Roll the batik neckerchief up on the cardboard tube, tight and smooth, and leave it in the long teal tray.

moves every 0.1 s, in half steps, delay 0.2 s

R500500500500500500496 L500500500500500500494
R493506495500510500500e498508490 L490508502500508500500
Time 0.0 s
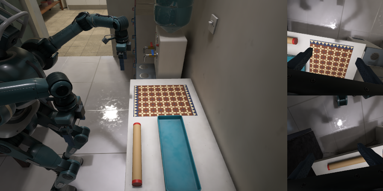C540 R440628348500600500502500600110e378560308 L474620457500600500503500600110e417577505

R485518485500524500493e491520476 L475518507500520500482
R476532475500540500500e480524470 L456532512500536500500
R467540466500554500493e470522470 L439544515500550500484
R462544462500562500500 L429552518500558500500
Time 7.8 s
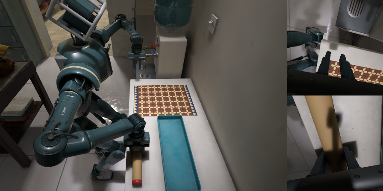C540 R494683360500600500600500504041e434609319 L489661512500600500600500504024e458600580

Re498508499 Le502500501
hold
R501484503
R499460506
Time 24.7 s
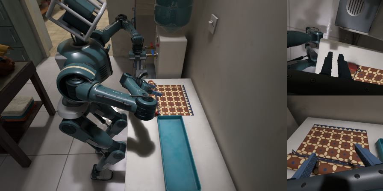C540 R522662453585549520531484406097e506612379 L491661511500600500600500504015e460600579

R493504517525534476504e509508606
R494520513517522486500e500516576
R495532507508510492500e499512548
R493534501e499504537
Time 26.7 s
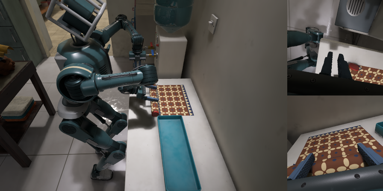C540 R526673457595530504504500400110e506605410 L490661510500600500600500504015e460600579

R565516502
R541512500 L500500500
R522508501
R509494499
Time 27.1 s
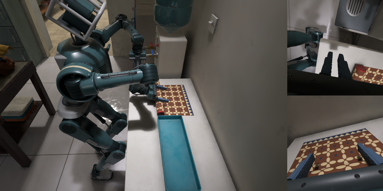C540 R541675457595531503503500400110e507603407 L491661511500600500600500504015e460600579

R496478498
R471468501
R448470499
R448482499
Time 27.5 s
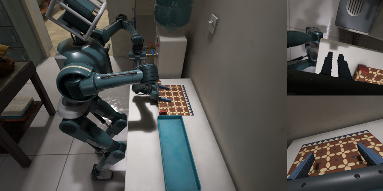C540 R540672457595532503504500400110e507601406 L491661510500600500600500504015e460600579

R463494499e498498510
R480512500e499508513
R489522500e501514513
R496518500e502514505
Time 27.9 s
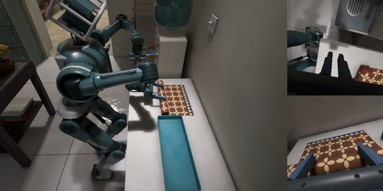C540 R532670457595531504504500400110e506601408 L490661510500600500600500504015e460601579

Re500506504
hold
hold
hold
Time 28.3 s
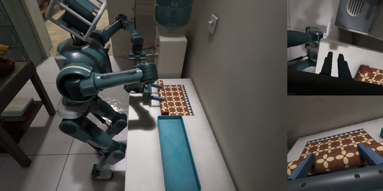C540 R531671457595530503503500400110e506602409 L490661511500600500600500504015e460600579

R524512499
R552512501
R571516502
R578518501
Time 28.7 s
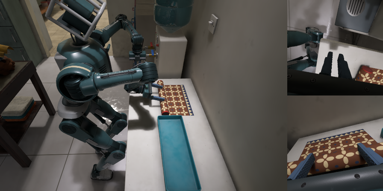C540 R537672457595530503503500400110e507601408 L490661511500600500600500504015e460600579

R572518500
R558518501e501502492
R538514499e500502500
R520510500
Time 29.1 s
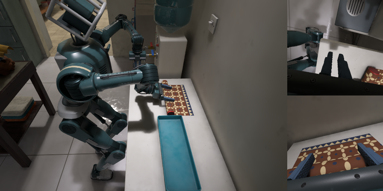C540 R550674458595530503503500400110e507602405 L490661511500600500600500504015e460600579

R507498499
R498484499
R478474499
R461474499
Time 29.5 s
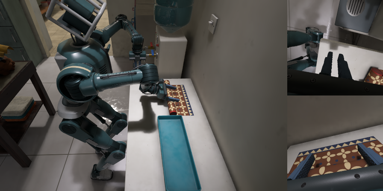C540 R554674458595531503503500400110e507601404 L491661511500600500600500504015e460600579

R461484499
R474496500
R485512500e500506511
R489524500
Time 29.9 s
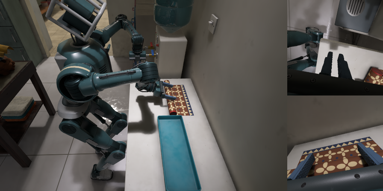C540 R547669458595531504504500400110e507598404 L491661511500600500600500504015e460600579

R496520500
hold
hold
R522510501
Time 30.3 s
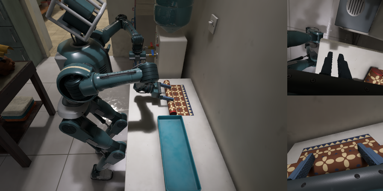C540 R545672458595530503504500400110e507600406 L490661511500600500600500504015e460600579

R546514500
R567516501
R574518501e502508496
R569516501e501510503
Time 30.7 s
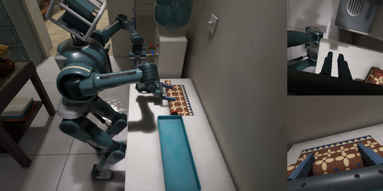C540 R554673458595530503503500400110e507602404 L490661511500600500600500504015e460600579

R556516500e501512503
R537512501
R520506500
R506494501
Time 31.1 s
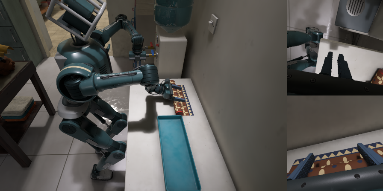C540 R566675458595531503503500400110e507603405 L490661511500600500600500504015e460600579

R498480499
R475470498
R453472497
R454482500
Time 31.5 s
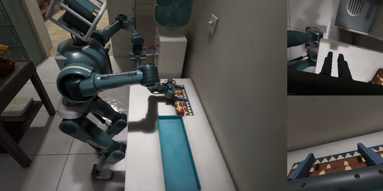C540 R566672458595531503503500400110e507600404 L491661511500600500600500504015e460600579

R470494500
R483512499e500504511
R489524500
R495520502
